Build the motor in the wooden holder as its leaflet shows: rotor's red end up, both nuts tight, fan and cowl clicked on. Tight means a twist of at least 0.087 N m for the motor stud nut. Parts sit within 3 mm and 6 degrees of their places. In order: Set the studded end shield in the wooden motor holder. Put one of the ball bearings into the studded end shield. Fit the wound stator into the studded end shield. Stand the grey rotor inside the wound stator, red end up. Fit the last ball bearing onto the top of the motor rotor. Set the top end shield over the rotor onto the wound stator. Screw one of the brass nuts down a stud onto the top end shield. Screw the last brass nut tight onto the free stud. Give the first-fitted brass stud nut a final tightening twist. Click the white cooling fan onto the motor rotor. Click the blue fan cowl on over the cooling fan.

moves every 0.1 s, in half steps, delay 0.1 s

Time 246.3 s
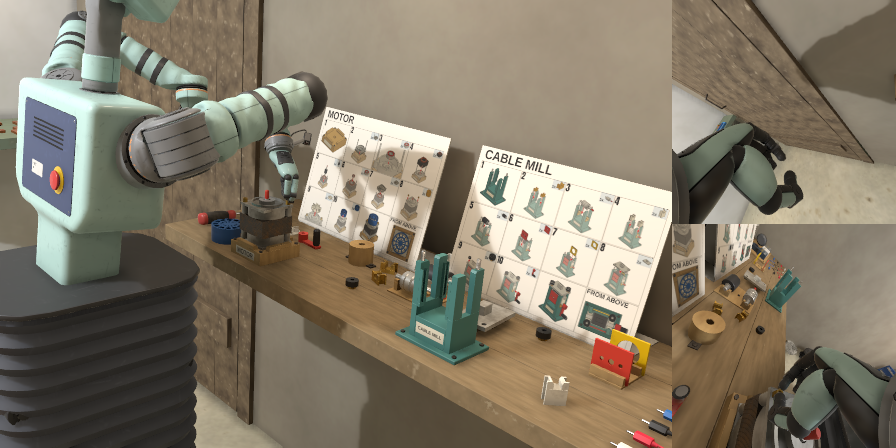C519 R480623648500600500526500404001t514528591i515546592m506537557e487557604 L415617733500600500514500401009t515476591i514445592m505464562e350541700

Rt503514492i503486491m500500499
Rt502511494i502489493
Rt501504498i501496498
Rt500499500i500501500m500500501
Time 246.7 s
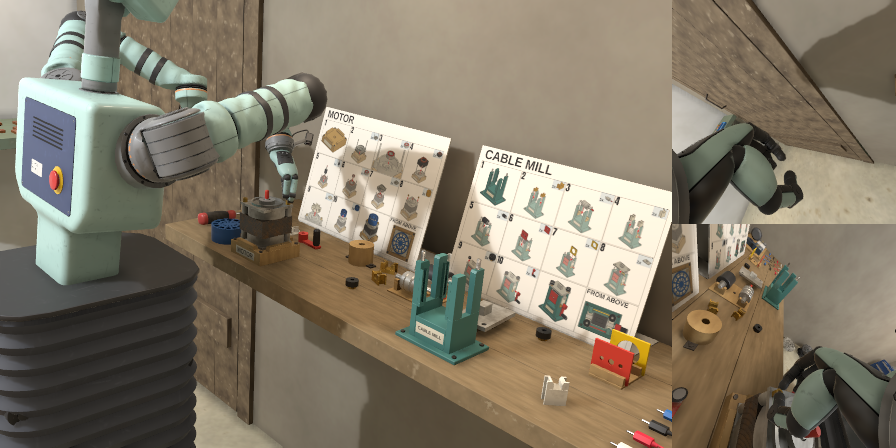C519 R480623648500600500525500403001t515528591i516546592m506537556e488557604 L415617733500600500514500401009t515476591i514445592m505464562e350541700

Rt499498500m500500501
Rt499497500i499502500
R499498498t500496500i499503500
Rt500495500i499508500m500500501
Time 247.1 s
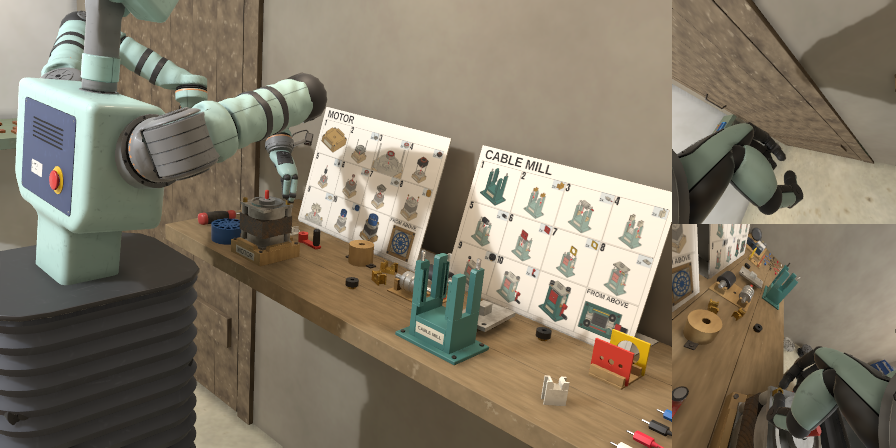C519 R480623648500600500525500403003t514526590i516547592m506537557e487557604 L415617733500600500514500401009t515476591i514445592m505464562e350541700

Rt501498500i499509500m500500503
Rt500501500i499505500m500500504
hold
Rt500501500i500499500m499500503
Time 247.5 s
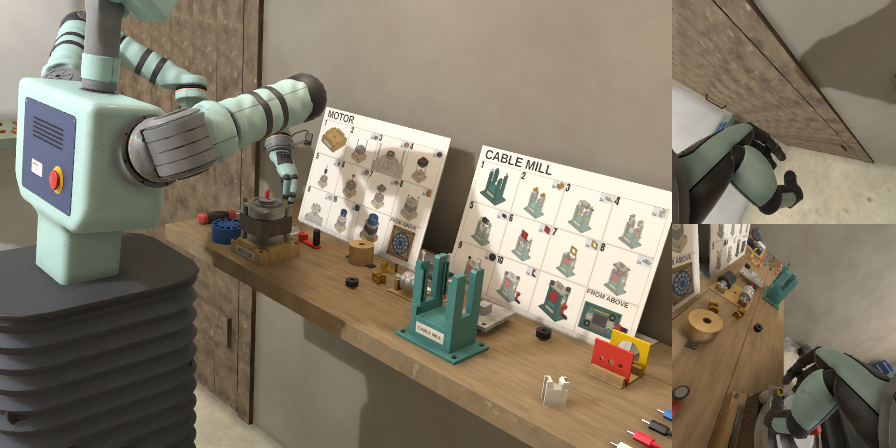C519 R480623648500600500525500403010t515523590i515555592m506537559e488557604 L415617733500600500514500401009t515476591i514445592m505464562e350541700

hold
hold
R498502496500504500500
R498504496500508500500
hold
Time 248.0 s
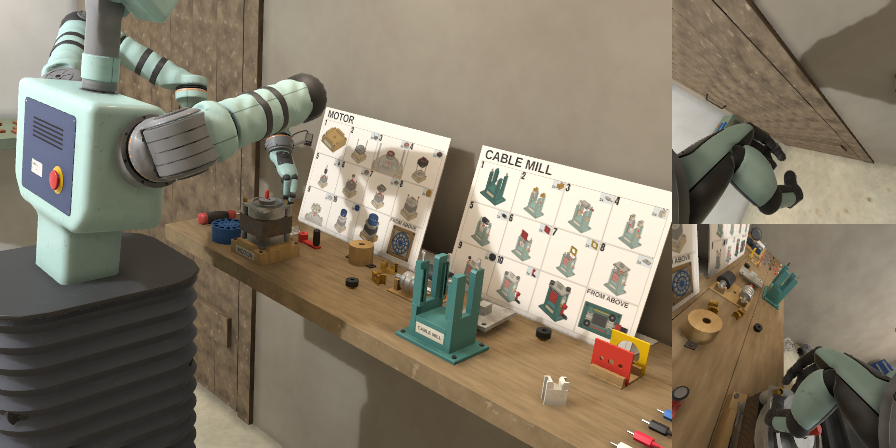C519 R480624648500600500524500403009t514524590i515555592m505537562e488557604 L415617733500600500514500401009t515476591i514445592m505464562e350541700

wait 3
Rt500502500i500497500
Rt500504500i500495500
Ri500495500
Rt500503500i501494500
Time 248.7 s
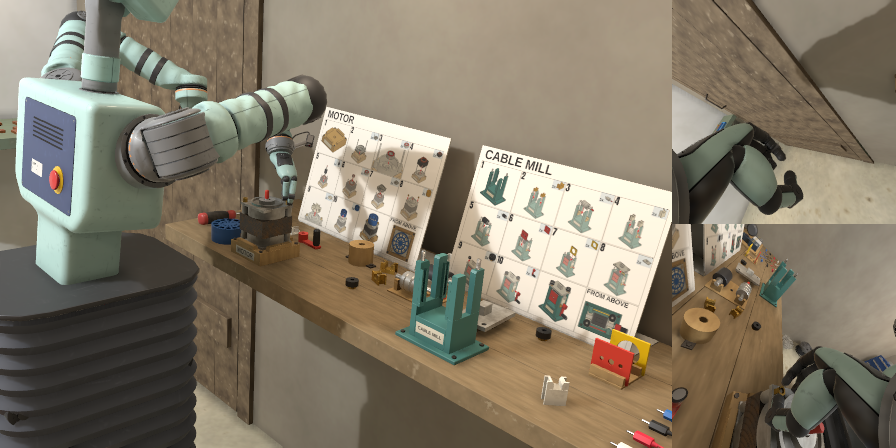C519 R480624648500600500522500402007t514526591i515553592m505537562e488558604 L415617733500600500514500401009t515476591i514445592m505464562e350541700

Rt500502500i501494500
Ri501494500
Rt500501498i500496497
Rt501509494i502489492m500500498
Rt502517489i504483486m500500497
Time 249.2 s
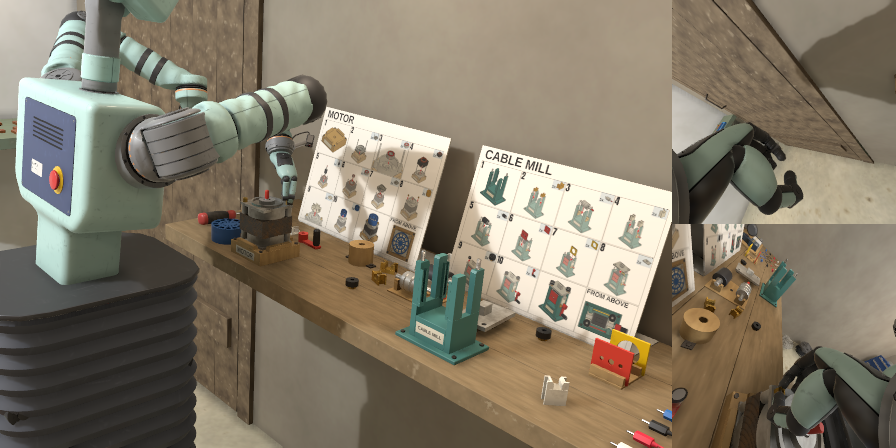C519 R480624648500600500522500402002t514528591i515547593m505537562e488558604 L415617733500600500514500401009t515476591i514445592m505464562e350541700

R499498498t503519488i505481485
R499498498500506500500t503521487i504479484m500500497
R499498498500530500500
R497500499502556499500m500500497
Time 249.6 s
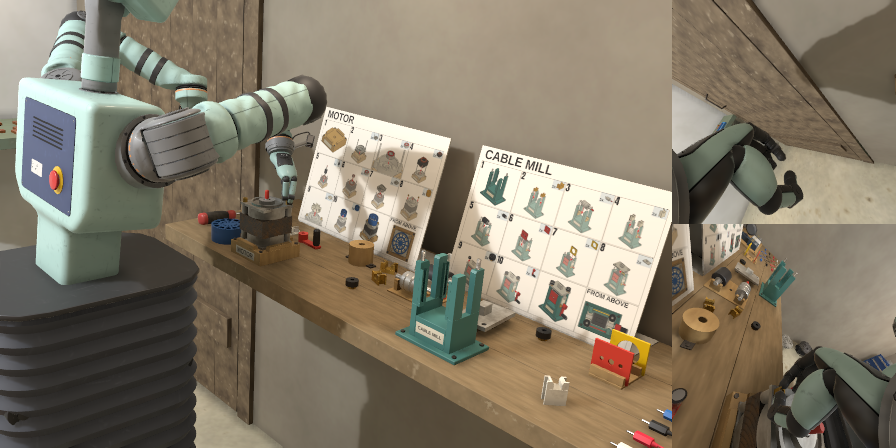C519 R480624648500600500520500402001t515529590i516547592m505537559e488558604 L415617733500600500514500401009t515476591i514445592m505464562e350541700

R497500499502570499500
R497500499500572500500e521546489
R498502501500572500500m500500498
R500502500500568500500
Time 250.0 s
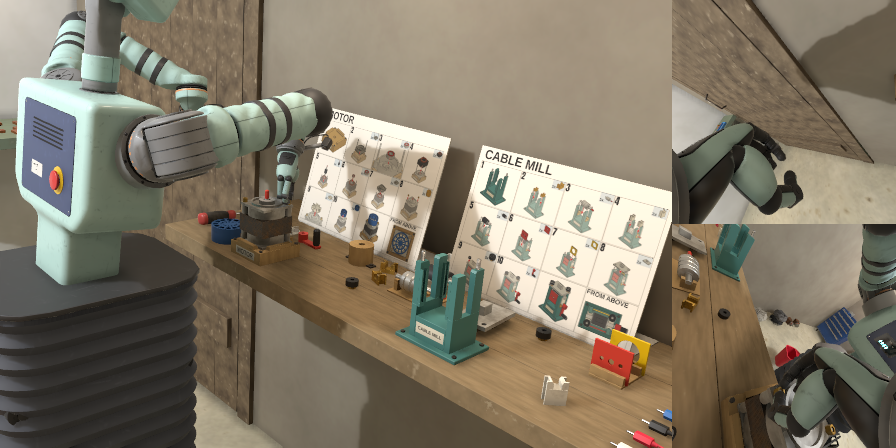C519 R480624648501600500473500404000t514529590i516547592m505537556e491565602 L415617733500600500514500401009t515476591i514445592m505464562e350541700

R499500498500542500500
Rm500501498
hold
hold
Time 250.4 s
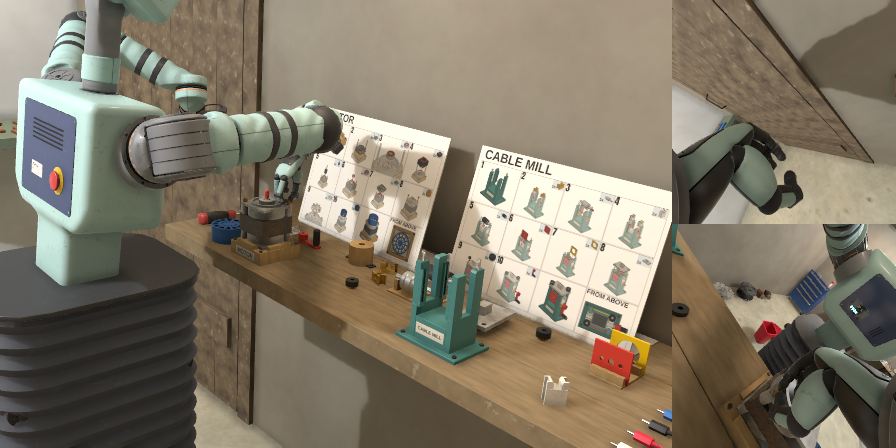C519 R480624648501600500444500417000t514529590i516547592m505537554e495571599 L415616733500600500514500401009t515476591i514445592m505464562e350541700

Rt503516490i504483488
Rt501506497i501494496
Rt500499500i500501500m500500501
R499500498500502500500
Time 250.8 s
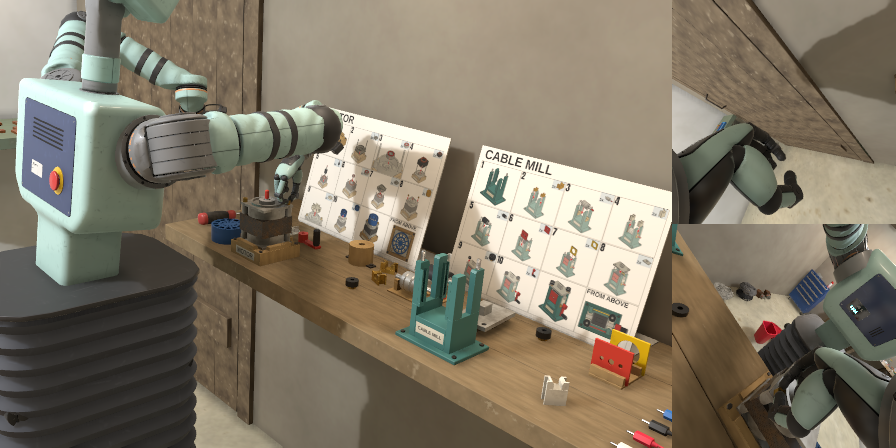C519 R480624648501600500444500417001t514529590i515547592m505538553e495571598 L415617733500600500514500401009t515476591i514445592m505464562e350541700

Rt500497500i500502500
Rt500497500i500502500
Rt500494500i500507499m500499501
Rt500497500i499507499m500499504
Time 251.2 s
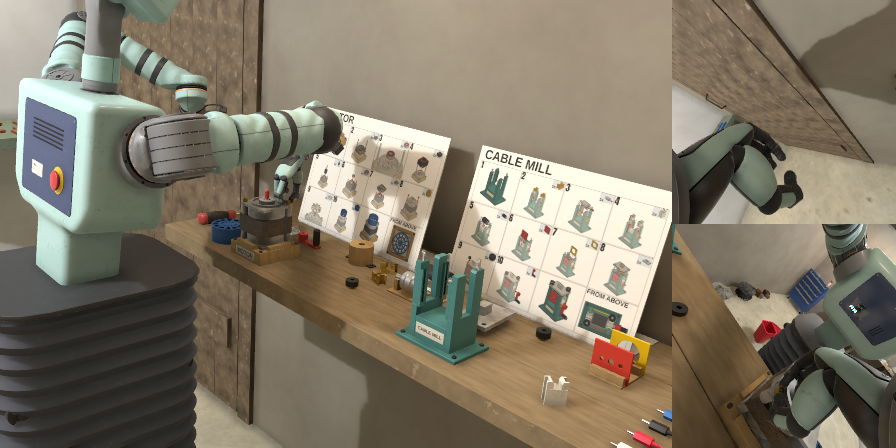C519 R480624649500600500443500418004t514526590i516549592m505538554e495571598 L415617733500600500514500401009t515476591i514445592m505464562e350541700

Rt500499500i499504499m500500505
Ri499501500m500500505
Rm500500504
Rm500500503
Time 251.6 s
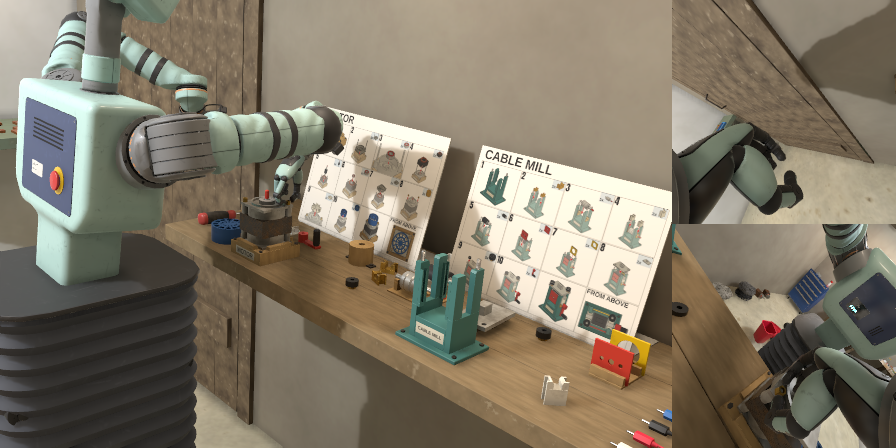C519 R480624649500600500443500418009t514524590i515555591m505537559e495571598 L415617733500600500514500401009t515476591i514445592m505464562e350541700

hold
hold
Rm500500501
R498498496500494500500
R498498496500470500500
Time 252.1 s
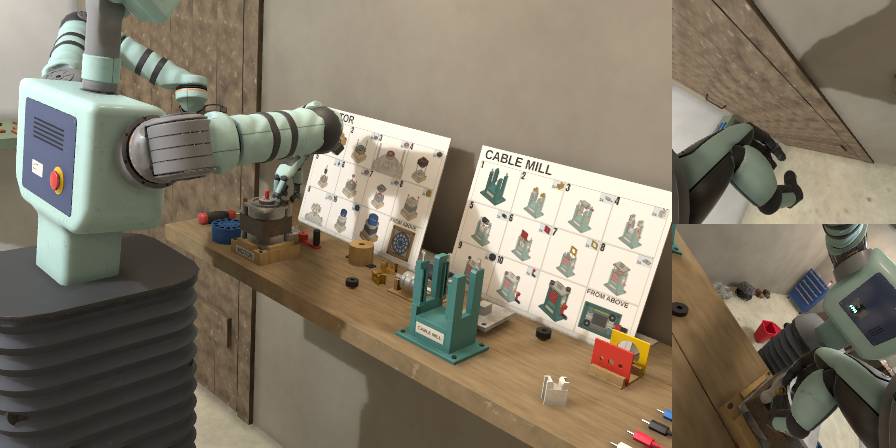C519 R480624649500600500444500417009t514524590i515554592m505537562e495571598 L415617733500600500514500401009t515476591i514445592m505464562e350541700

R498498496500446500500
R498496496500434500500
R500496496500432500500
R500498496500432500500
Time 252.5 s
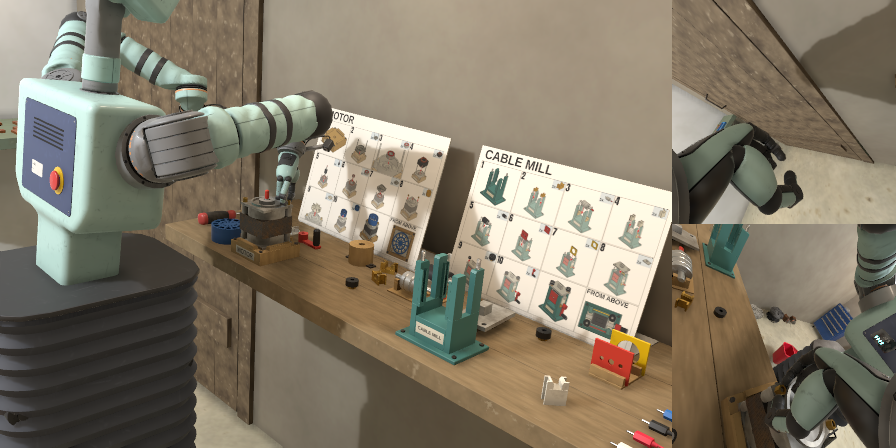C519 R480624649500600500481500402009t514524590i515555592m505537562e491565602 L415617733500600500514500401009t515476591i514445592m505464562e350541700

R501498493500434500500
R502496495502434499500
R500496496502438499500
R500496496500462500500e498492501
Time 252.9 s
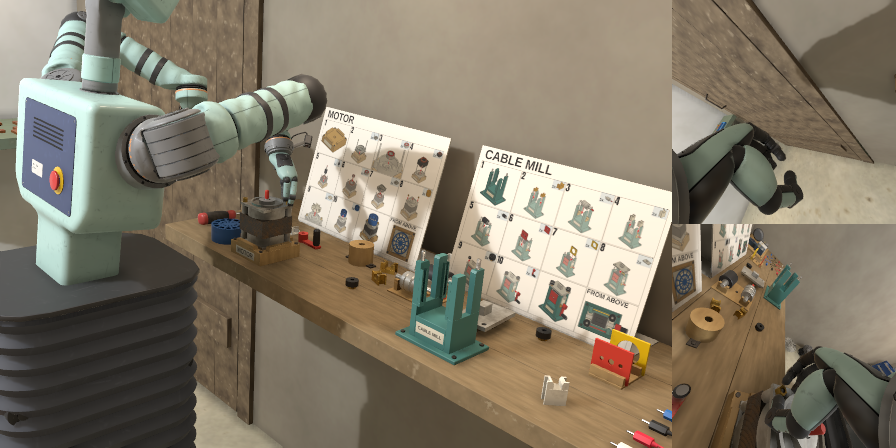C519 R480625648500600500532500405009t514524590i515555592m505537562e488558604 L415617733500600500514500401009t515476591i514445592m505464562e350541700

R498496496500486500500
R499498498500498500500
R501498497
Rt500502500i500497500
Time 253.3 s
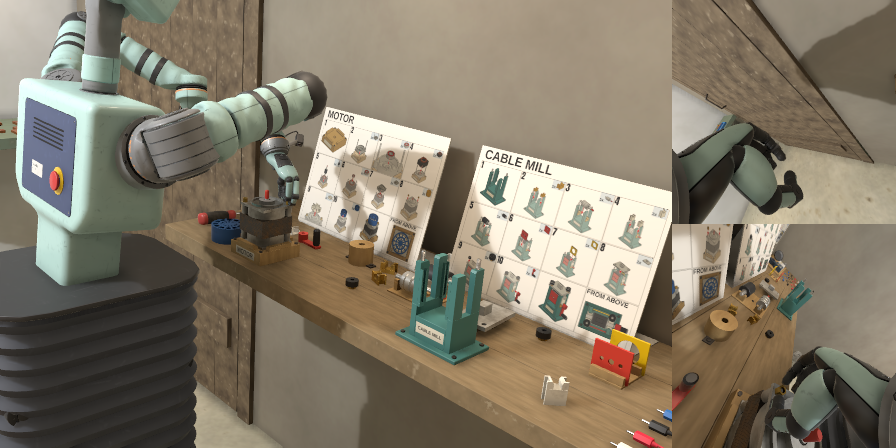C519 R480624648500600500543500410009t514524590i515555592m505537562e488556603 L415617733500600500514500401009t515476591i514445592m505464562e350541700

Rt500505500i500495500
Ri501495500
Ri501495500
Rt501500501i501495500
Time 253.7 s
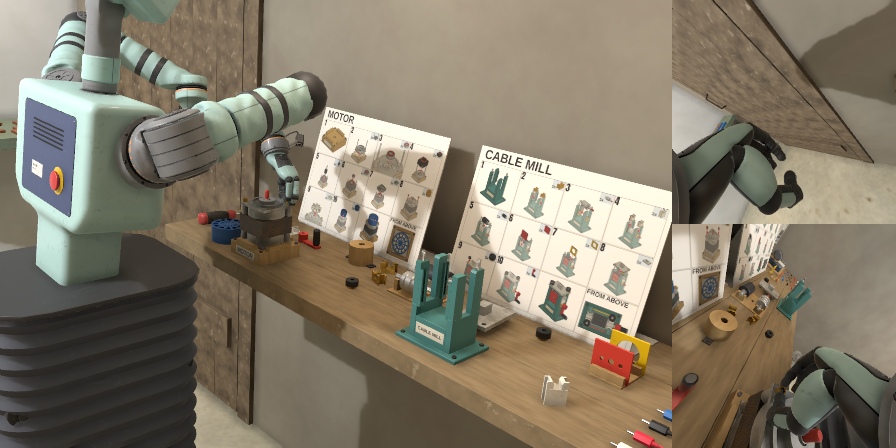C519 R480624648500600500542500409003t514528590i515550592m505537562e488556603 L415617733500600500514500401009t515476591i514445592m505464562e350541700

Rt500496500i500495500
Rt500500499i500496498
Rt501510494i502489492m500500498
Rt502519489i504483486m500500497
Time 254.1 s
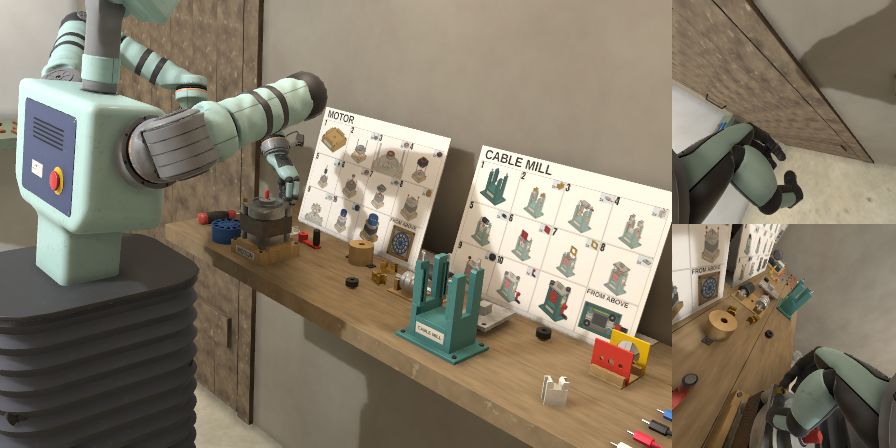C519 R480624648500600500542500409003t514527590i515547592m505537562e488556603 L415617733500600500514500401009t515476591i514445592m505464562e350541700

Rt503520488i504482485
R499496498500504500500t503521488i504480485m500500497
R499498498500530500500
R497498499500558500500i504479484m500500497
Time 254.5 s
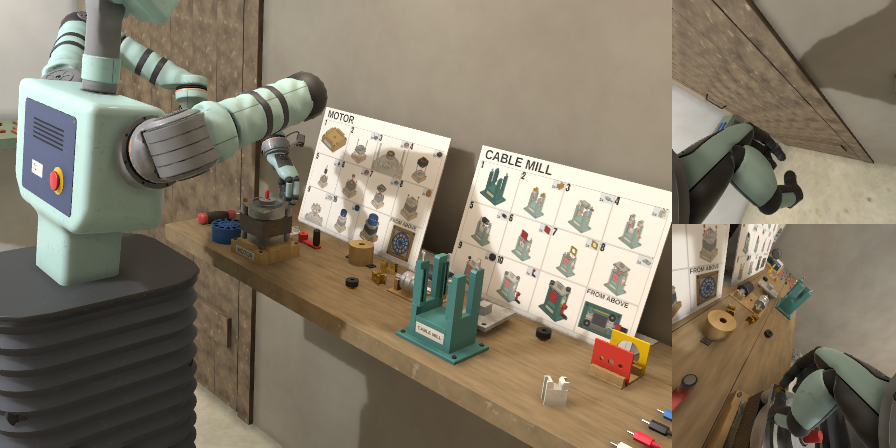C519 R480624648500600500538500408000t514529590i516547592m505537559e488556603 L415617733500600500514500401009t515476591i514445592m505464562e350541700

R497498497500570500500t504520487
R497500499500572500500
R497500499500572500500m500500498
R497500499502568499500
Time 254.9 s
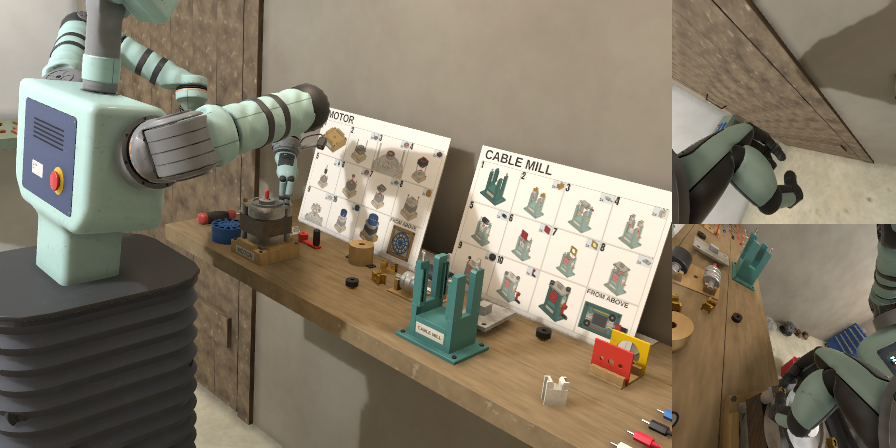C519 R480624648500600499487499401000t514529590i516547592m505537556e489562603 L415617733500600500514500401009t515476591i514445592m505464562e350541700

R499500498500542500500
R499500498500516500500t504520486i504479483m500500498
hold
hold
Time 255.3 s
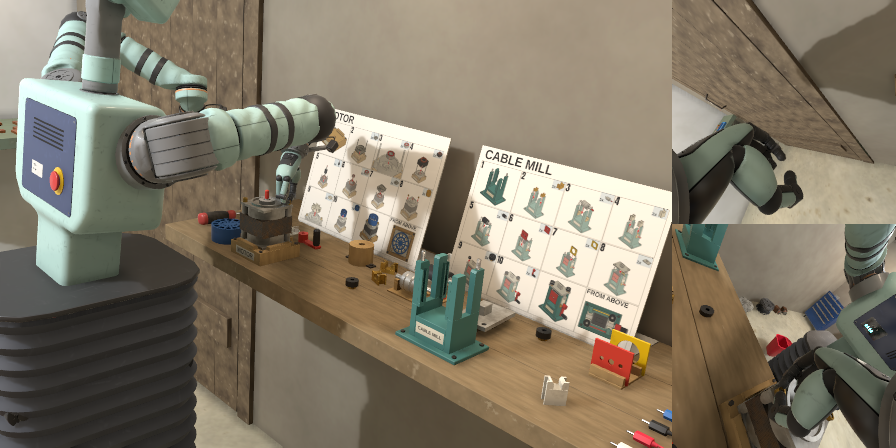C519 R480624648500600500462500407000t514529590i516547592m505537554e492566601 L415617733500600500514500401009t515476591i514445592m505464562e350541700

Rt503516490i503483488m500501499
Rt501506497i501494496m500501500
Rt500499500i500501500m500500501
Rt500498500
Rt500497500i500502500
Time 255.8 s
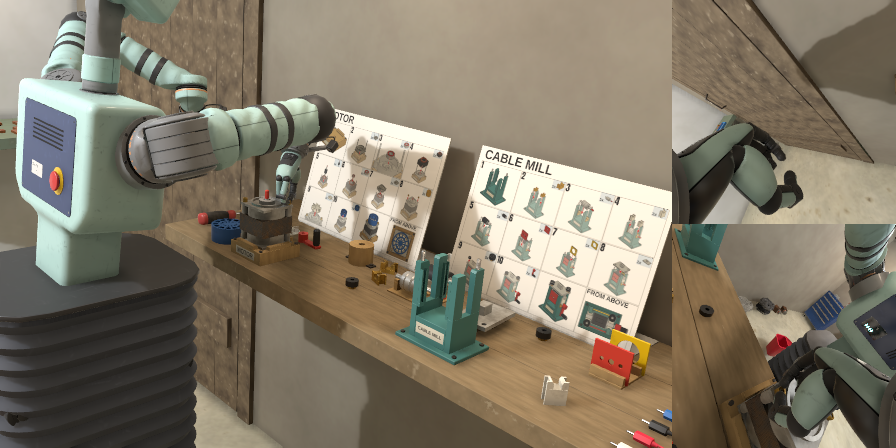C519 R480624648500600500462500407001t514529590i516547592m505538553e492566601 L415617733500600500514500401009t515476591i514445592m505464562e350541700

Rt500497500i500502500
Rt500495500i499507499m500500501
Rt500498500m500499504
Ri499504499m500500505
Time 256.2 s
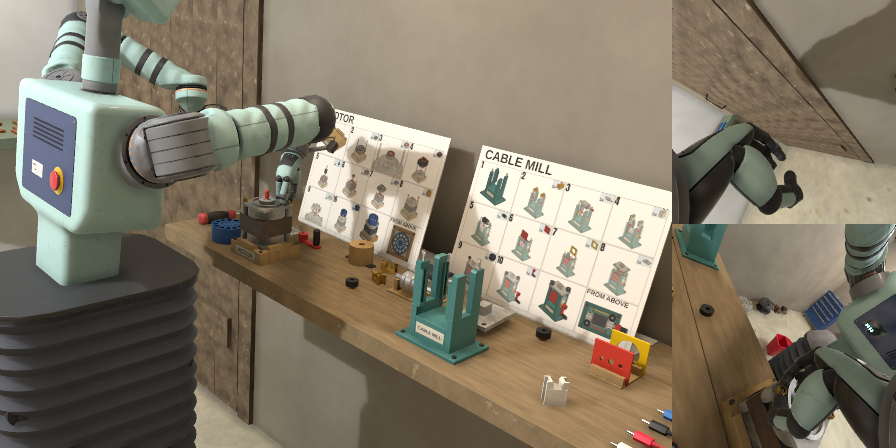C519 R480625649500600500462500407006t514525590i516551592m505537554e492567601 L415617733500600500514500401009t515476591i514445592m505464562e350541700

Rm500500505
Rm500500505
Rt501500500
hold
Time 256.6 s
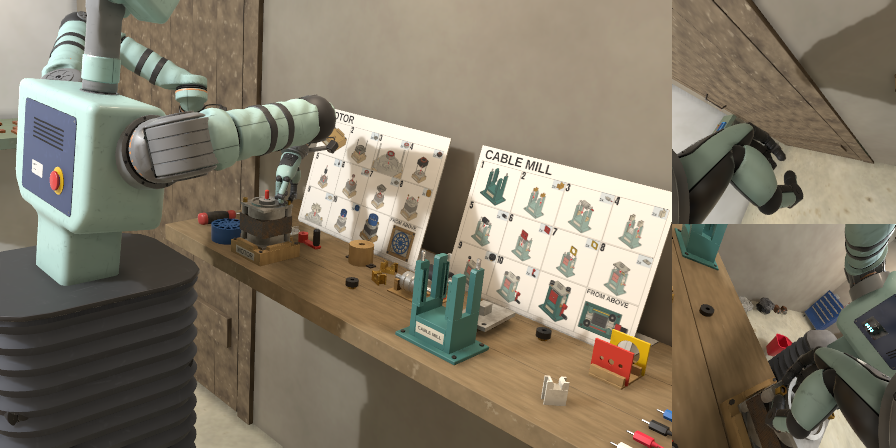C519 R480625649500600500462500407009t514524590i515555591m505537560e492567601 L415617733500600500514500401009t515476591i514445592m505464562e350541700

hold
hold
R498496496
hold
hold
R498498496
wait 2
R498494496
R498490496500492500500
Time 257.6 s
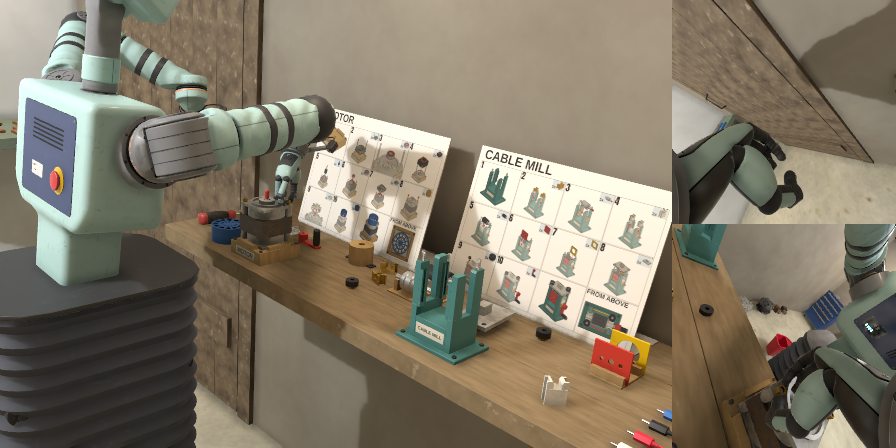C519 R480625649500600500462500407009t515524590i515555591m505536562e492566601 L415617733500600500514500401009t515476591i514445592m505464562e350541700

R500488496501450502500
R500486494502408499500e472452516
R500488494500390500500e474448511
R500492496500386500500e486454502
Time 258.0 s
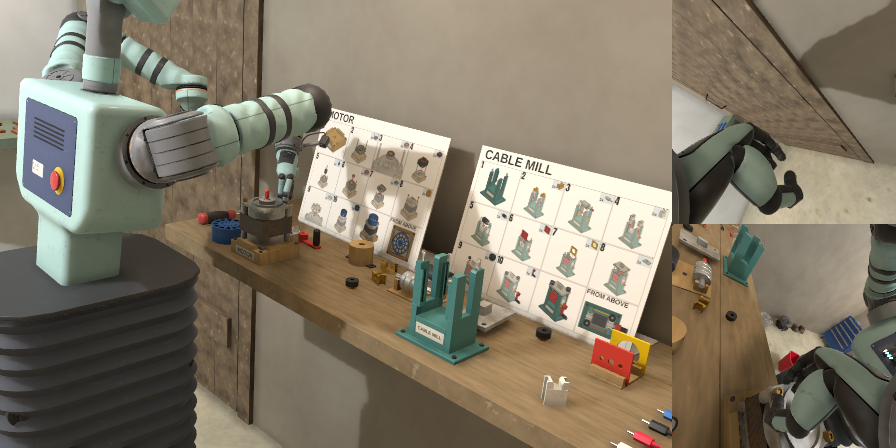C519 R480623648500600501498501400009t515524590i515555591m505536562e489560603 L415617733500600500514500401009t515476591i514445592m505464562e350541700

R502496495499386498500e497460493
R504498494499386498500
R505498496500386500500
R503500497501388502500
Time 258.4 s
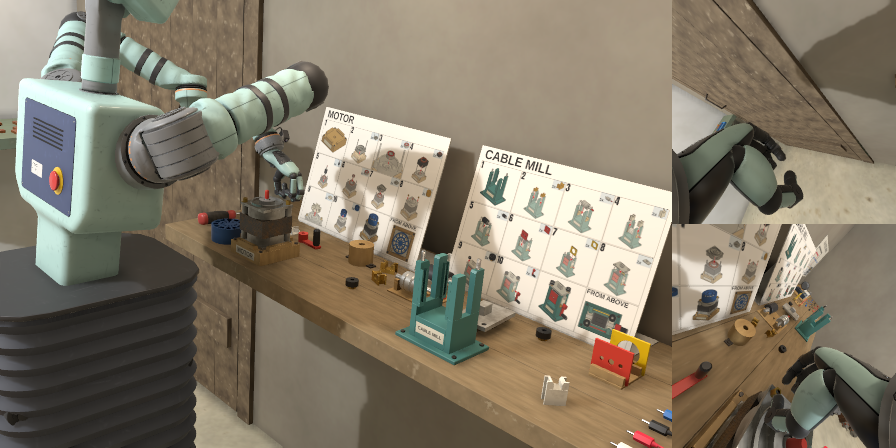C519 R480622648500600500576500435009t515524590i515555591m505536562e489550601 L415617733500600500514500401009t515476591i514445592m505464562e350541700

R501502497501388502500e538482456
R500502500500396500500
R499500498502436499500
R501498497503478501500
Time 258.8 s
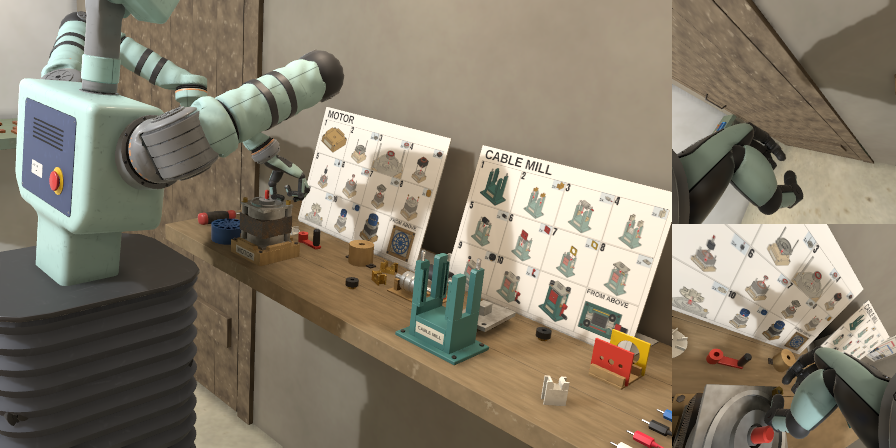C519 R481623648500600499599500514009t515524590i515555591m505536562e496545591 L415617733500600500514500401009t515476591i514445592m505464562e350541700

R501498497
R499498498500502500500
hold
Rt500502500i500498500
